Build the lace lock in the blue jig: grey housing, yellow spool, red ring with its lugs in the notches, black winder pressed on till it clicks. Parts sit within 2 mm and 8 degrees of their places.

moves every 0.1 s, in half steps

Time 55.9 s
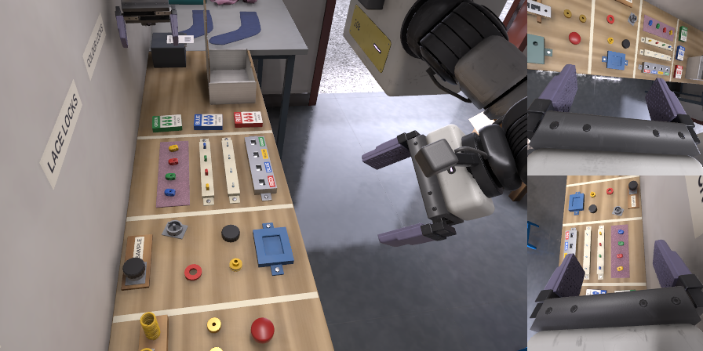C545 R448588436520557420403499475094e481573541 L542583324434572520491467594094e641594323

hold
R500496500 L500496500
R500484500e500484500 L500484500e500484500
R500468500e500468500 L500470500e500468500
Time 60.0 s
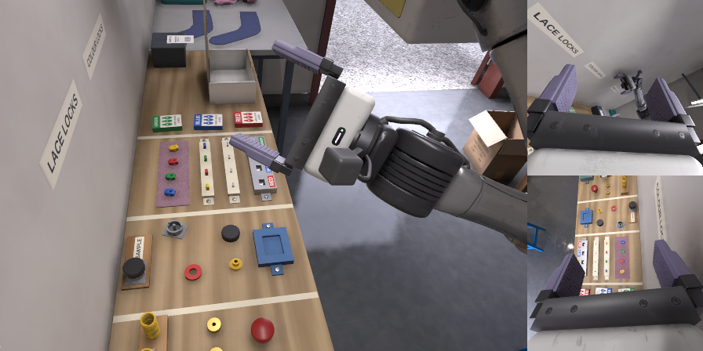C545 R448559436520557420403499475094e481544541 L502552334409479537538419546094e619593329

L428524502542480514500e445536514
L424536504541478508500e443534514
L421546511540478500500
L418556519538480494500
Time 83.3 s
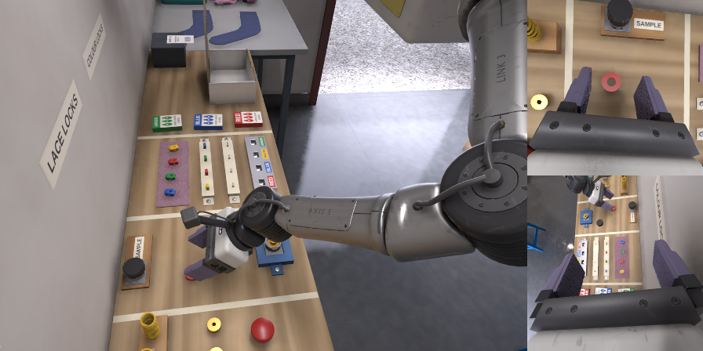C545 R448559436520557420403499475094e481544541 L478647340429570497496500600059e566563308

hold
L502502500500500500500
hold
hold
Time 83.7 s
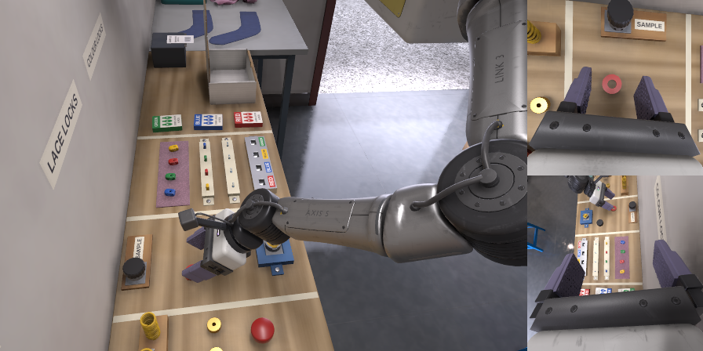C545 R448559436520557420403499475094e481544541 L478647340429570497497500600059e565564308

L488518499500500500493
L476536499500500500485
L480538502
L492528501
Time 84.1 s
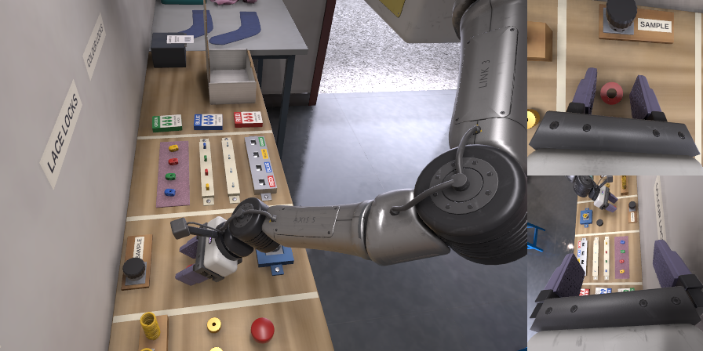C545 R448559436520557420403499475094e481544541 L475654340429570498497500600044e562568311

L502516498
hold
hold
L498500502500500500485
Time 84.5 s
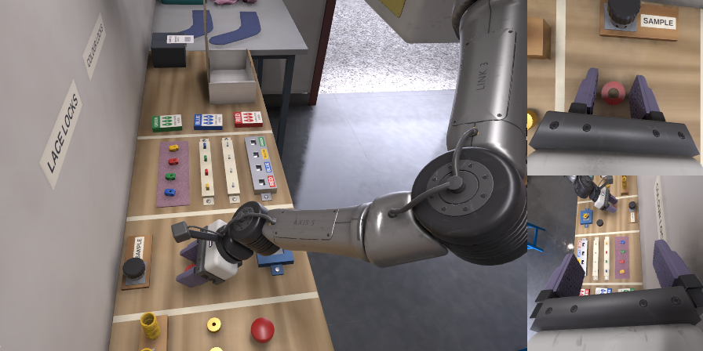C545 R448559436520557420403499475094e481544541 L475655340429570497497500600044e562569311

hold
hold
hold
hold
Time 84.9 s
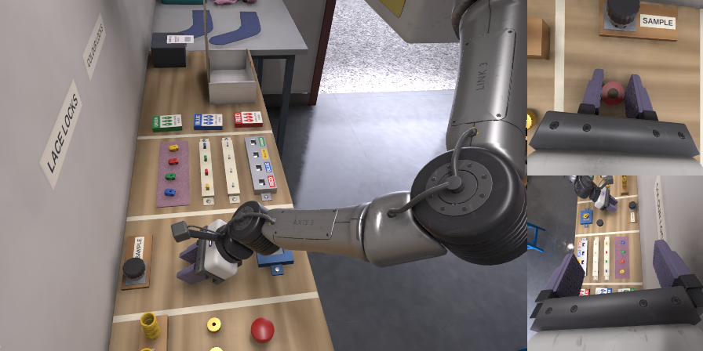C545 R448559436520557420403499475094e481544541 L475655340429570497497500600031e561569311

hold
L500496500
L500472500500500500497
L504450500500496500497
L523446506500484500497
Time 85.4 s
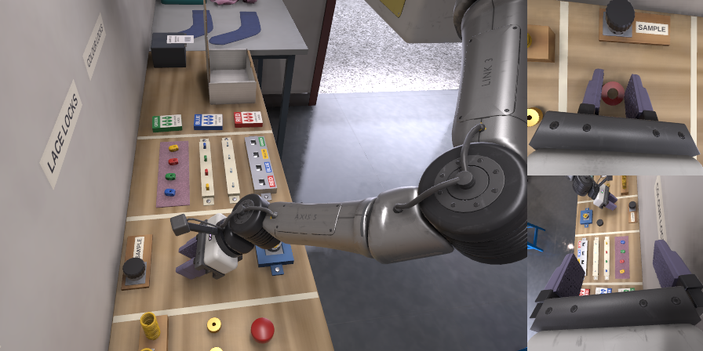C545 R448559436520557420403499475094e481544541 L475649340429570497495500600031e562566310

L544456513500472500497e521480486
L556476520500466500497
L556492520500464500500
L556502520500462500500
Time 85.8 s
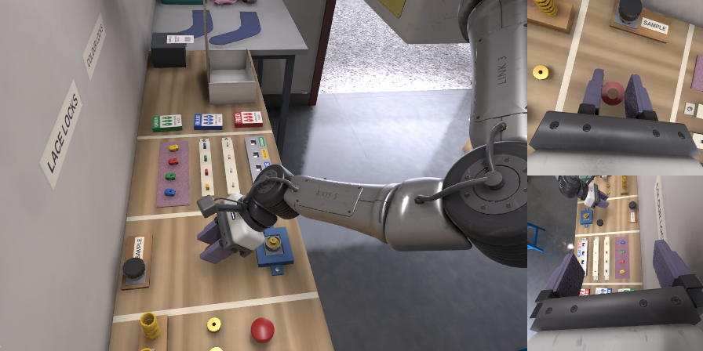C545 R448559436520557420403499475094e481544541 L486643344432570480472500596031e567564308

L556502520500462500500
L556502520500462500500
L556502518500462500500
L556502520500462500500
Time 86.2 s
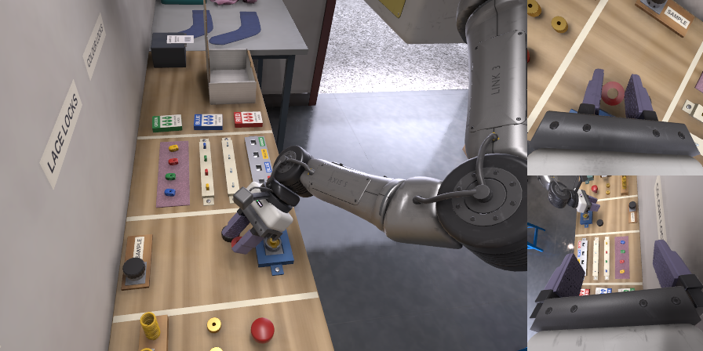C545 R448559436520557420403499475094e481544541 L498643348440570461446500584031e568570310

L558502520500462500500
L558504520500464500500
L556508520500464500500
L544516515500472498500
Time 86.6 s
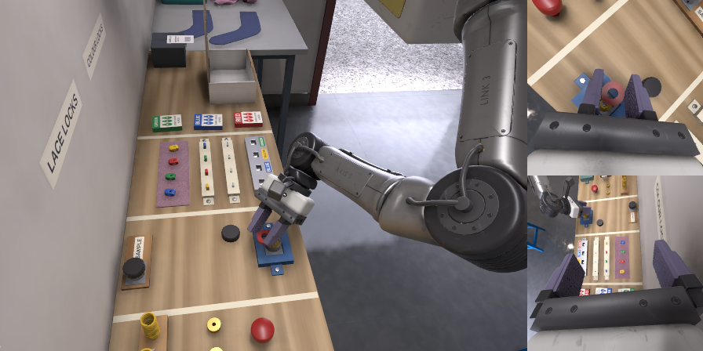C545 R448559436520557420403499475094e481544541 L511644352453570446424500565031e568577313

L527522511500482498500
L512516503
L504506502500498500500
hold
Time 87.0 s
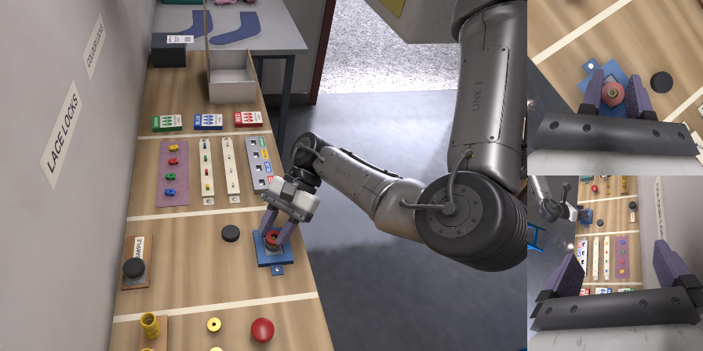C545 R448559436520557420403499475094e481544541 L515647354458570443419500559031e568580315

hold
hold
L498502498
L498506498
L498508500
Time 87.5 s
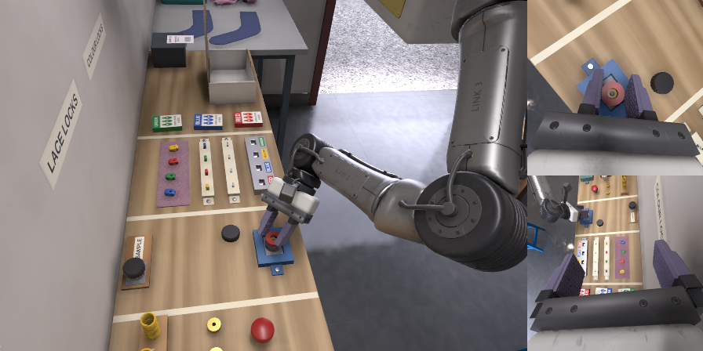C545 R448559436520557420403499475094e481544541 L515648354458570443419500559031e568580315

L500508502
L500508500
L500508500
hold
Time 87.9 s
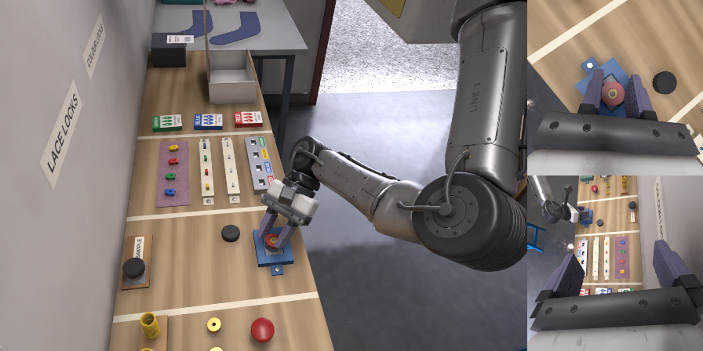C545 R448559436520557420403499475094e481544541 L515650354458570443419500559031e568581316

hold
L500500500
hold
L500500500500500500512
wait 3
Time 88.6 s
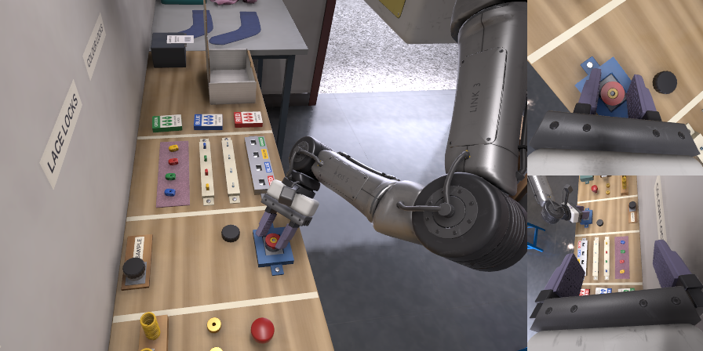C545 R448559436520557420403499475094e481544541 L515650354458570443419500559042e568581316

hold
hold
L500496500500500500504
L498480500
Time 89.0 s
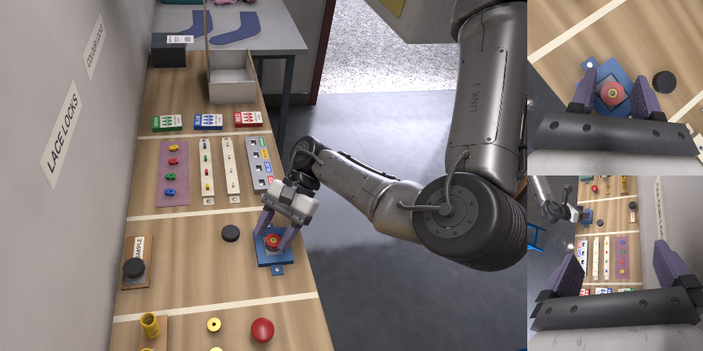C545 R448559436520557420403499475094e481544541 L515649354458570443419500559047e568581316

L494462503500504500505e495478489
L479464510500514500500
L462478518500524500504
L452492523502530500500
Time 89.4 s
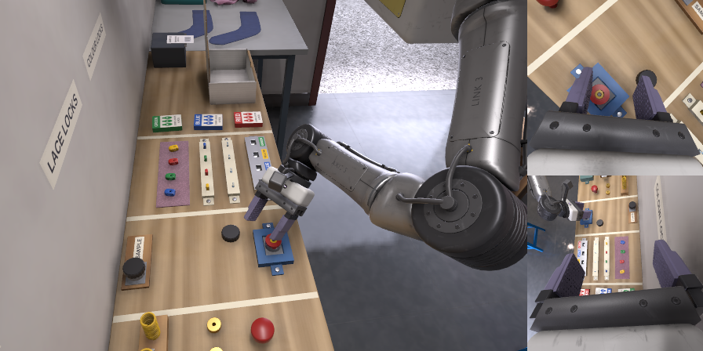C545 R448559436520557420403499475094e481544541 L509643357451571449428500569056e566578314

L452500525502532498504
L452508525500532498500
L450512525500530500505
L456518523502522500500
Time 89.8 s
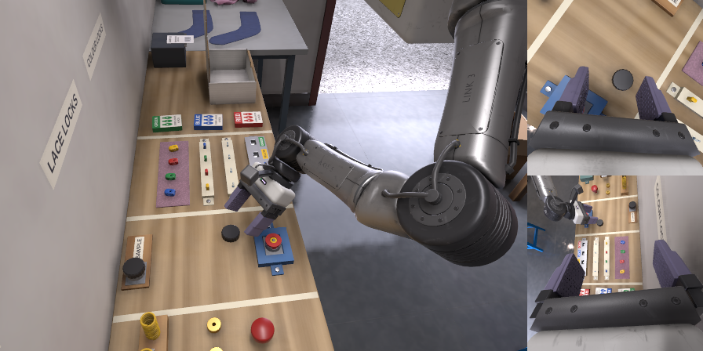C545 R448559436520557420403499475094e481544541 L498645362442571461445500584065e562577315

L466520518502514500500
L483514510
L496504504500502500500
hold
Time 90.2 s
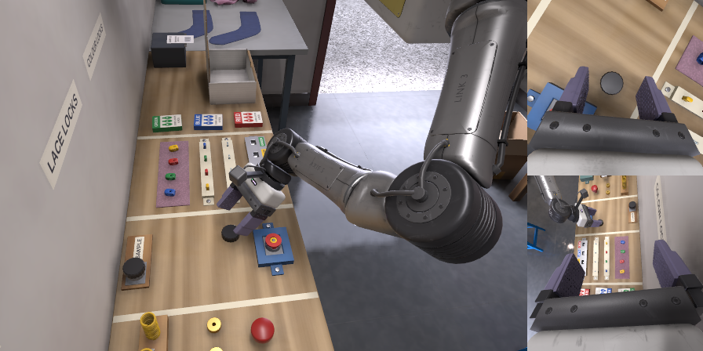C545 R448559436520557420403499475094e481544541 L495647364440572464449500586065e559579317

hold
L489514493500500500495
L481526488500500500490
L483530492
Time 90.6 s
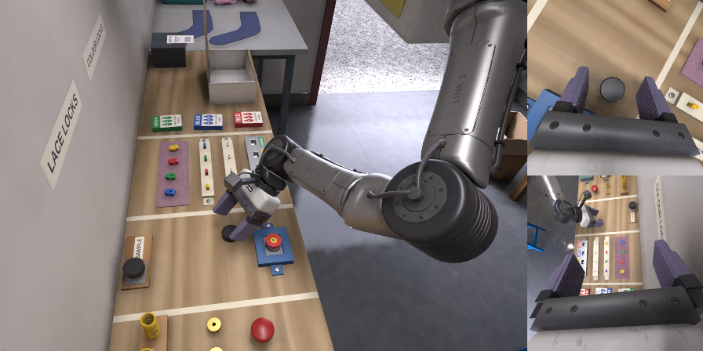C545 R448559436520557420403499475094e481544541 L492651362440572464449500586065e558579318

L492526497500500500485
L498524498
L500518500
L500510500
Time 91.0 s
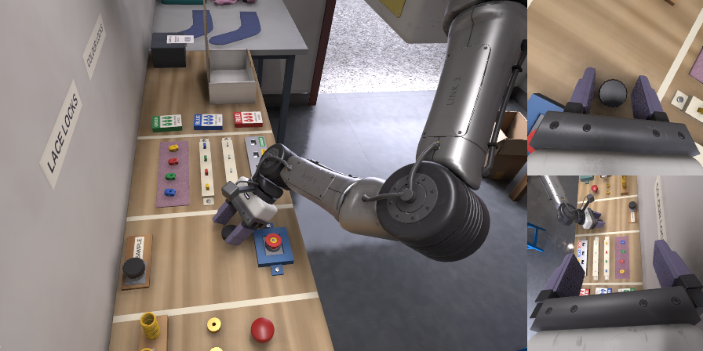C545 R448559436520557420403499475094e481544541 L492655362440572464449500586050e558582320

hold
hold
L500500500500500500480
hold
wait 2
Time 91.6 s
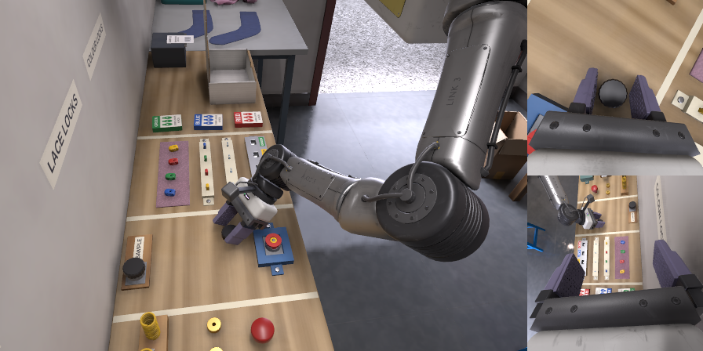C545 R448559436520557420403499475094e481544541 L492656362440572464449500586041e558582320

hold
hold
L500496500
L500476500
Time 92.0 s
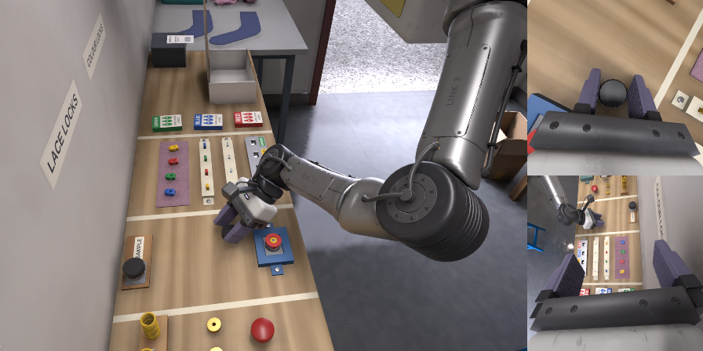C545 R448559436520557420403499475094e481544541 L492656362440572464449500586038e558582320

L504454498
L525446485504500496500
L549450473505500491500
L568472460507500489500
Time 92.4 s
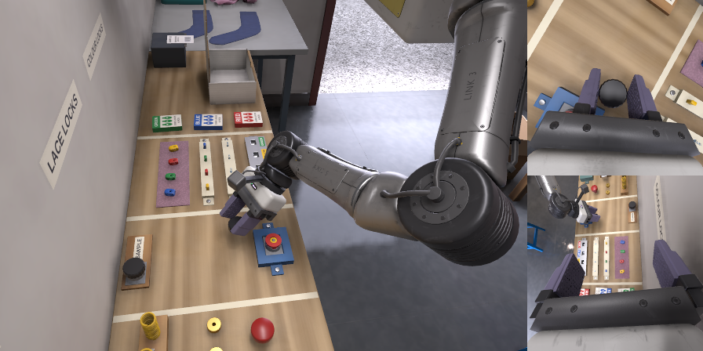C545 R448559436520557420403499475094e481544541 L497645359442574466449500586038e563575314

L576498460507498487500
L559518469505498489500
L534526482503500494500
L513518493
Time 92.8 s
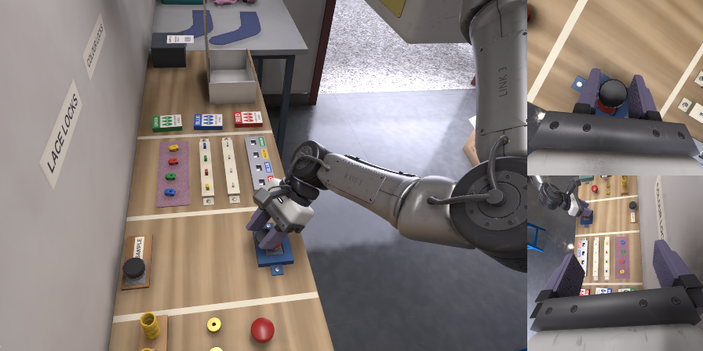C545 R448559436520557420403499475094e481544541 L509647353448580469448500586038e572569309

L506506497
hold
hold
L502502504505500493500
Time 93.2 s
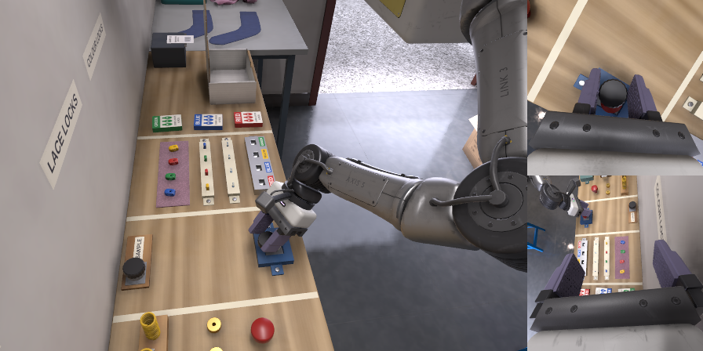C545 R448559436520557420403499475094e481544541 L510648352448580469448500586038e572569308

L507506507509500487500e490490497
L509508507508500483500
L509506507508500485500
L511504507507500491500
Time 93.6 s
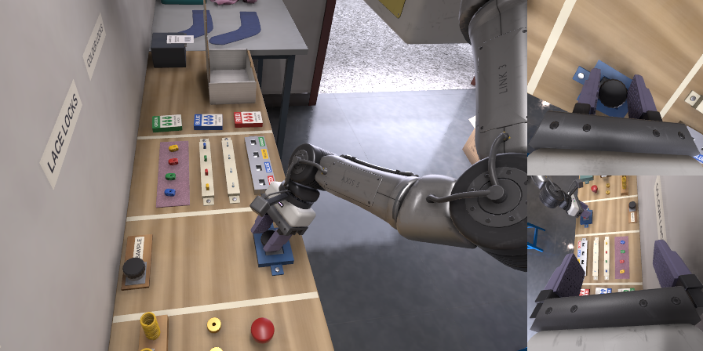C545 R448559436520557420403499475094e481544541 L512649354457587474448500586038e571567308

L511502505502500498500
L508502503495500509500
L506502503490500517500
L506502503486500524500
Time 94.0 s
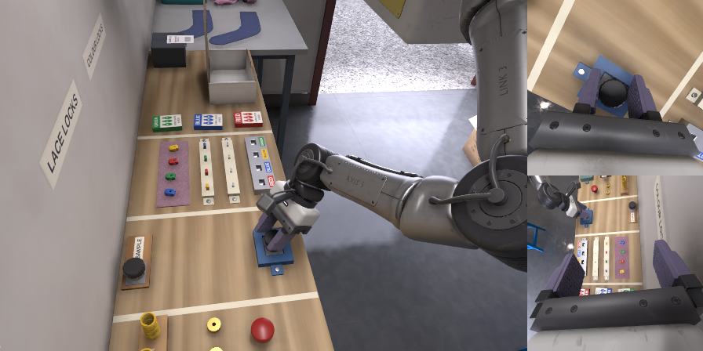C545 R448559436520557420403499475094e481544541 L514649355453583472448500586038e572569308

L504502504485498526500
L500502502488498519500
L498502498493500511500
hold
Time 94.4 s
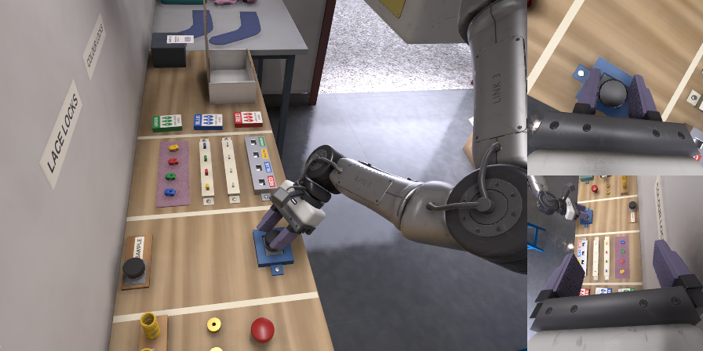C545 R448559436520557420403499475094e481544541 L514649355442573465448500585038e573572310

hold
L500504500498500502500
L500508502
L502512502
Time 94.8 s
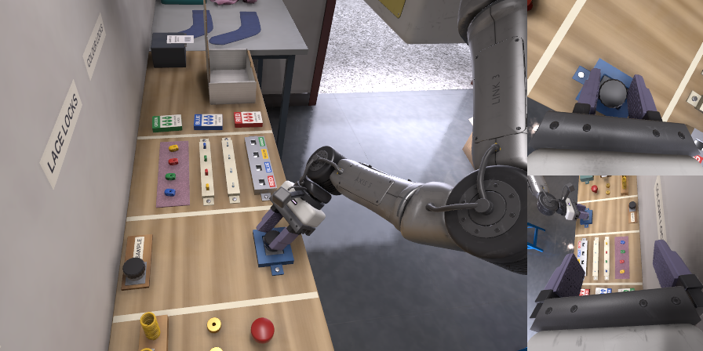C545 R448559436520557420403499475094e481544541 L514649355441572464448500585038e573573310

L502514502
L504518502
L504520504
L506522503
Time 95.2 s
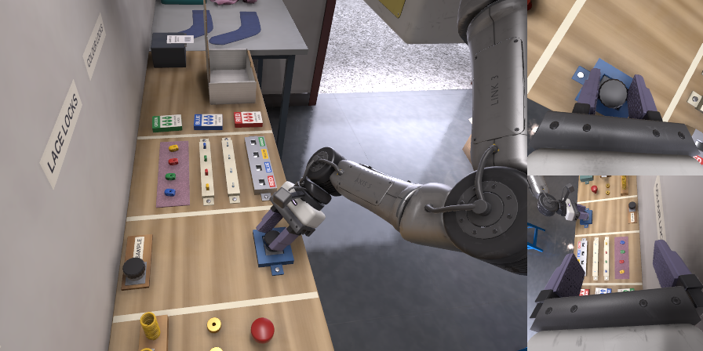C545 R447559435520557420403499475094e481544541 L514650355440571464448500585038e573574310

L506522503
hold
hold
L504510502
L502502502500500498516
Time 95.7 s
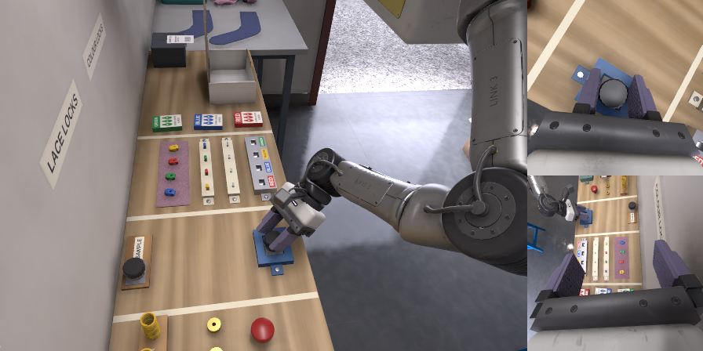C545 R447559435520557420403499475094e481544541 L514650355440571464448500585038e573574311

L502500502
hold
hold
hold
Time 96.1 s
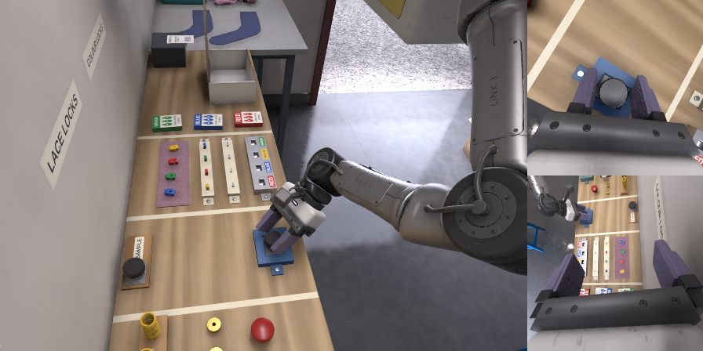C545 R448559436520557420403499475094e481544541 L514650355440572464448500585051e573574311

hold
L498496498500500500504
L500480498
L502458500500500500504
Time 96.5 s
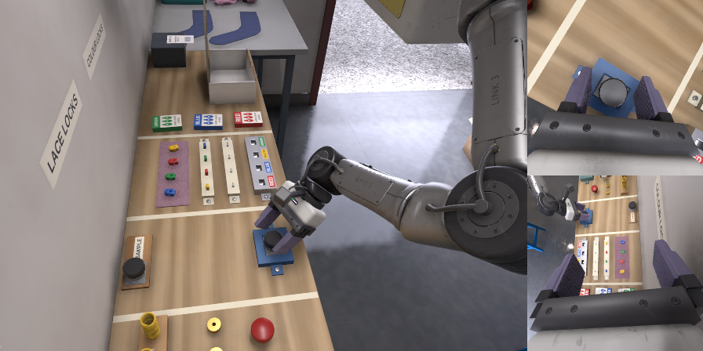C545 R448559436520557420403499475094e481544541 L514649355441572464448500585058e573573310

L504436502
L509422505500500500504
L517418510
L521422512500500500504
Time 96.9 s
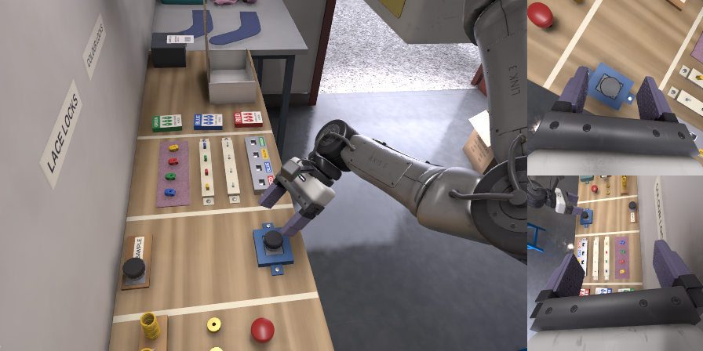C545 R448559436520557420403499475094e481544541 L516632356440572464448500585066e576566306

L519440510
L515458508
L507478505
hold
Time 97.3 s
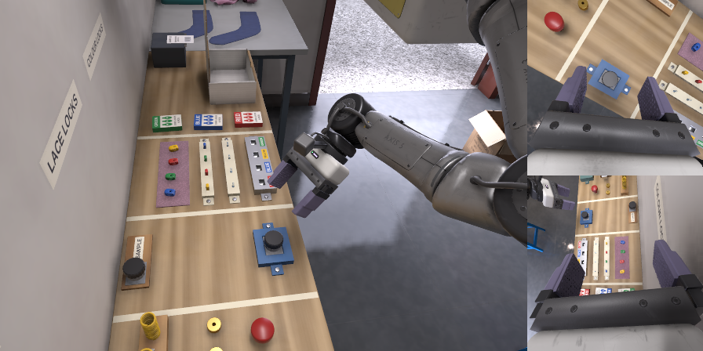C545 R448559436520557420403499475094e481544541 L520622358441572464448500585070e578562305

hold
hold
hold
hold
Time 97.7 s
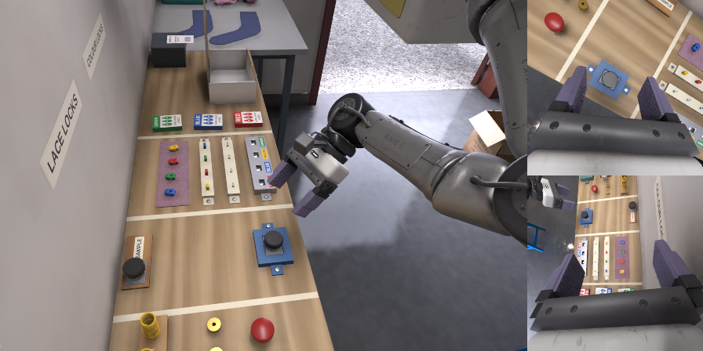C545 R448559436520557420403499475094e481544541 L519622358441572464448500585070e578562305

hold
hold
hold
hold
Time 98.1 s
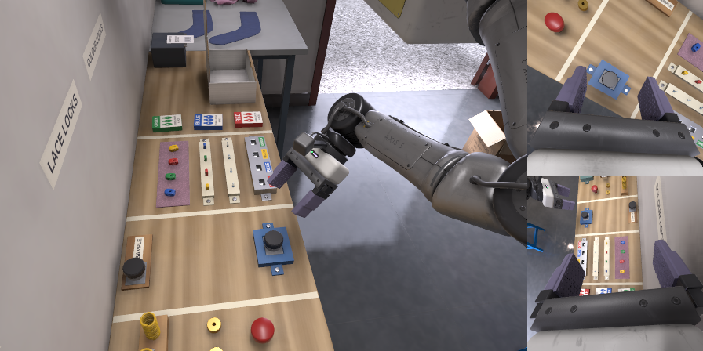C545 R448559436520557420403499475094e481544541 L519622358441572464448500585070e578562305

done
